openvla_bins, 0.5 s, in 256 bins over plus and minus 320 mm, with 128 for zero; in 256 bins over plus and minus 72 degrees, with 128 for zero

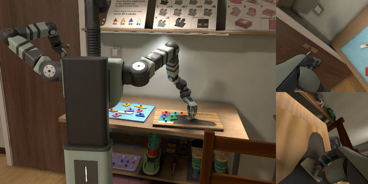R 331 144 1516, -6 97 25, 60 23 -77, 8, tips 13 28 104, 20 50 105, 6 47 106, -9 34 54. L -483 -182 1579, -2 96 26, -7 26 -96, 81, tips 13 10 103, 18 -89 104, 3 -89 105, -11 -90 102. Base. Camera 1364, 2 -96 -26

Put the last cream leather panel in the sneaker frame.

158 136 108 125 186 144 14 128 128 128 128 128 128 128 128 128 128 128 128 128 128 128 128 128 128 255 128 128 128 128 128 128 128 128 128 128 128 128 128 128 128
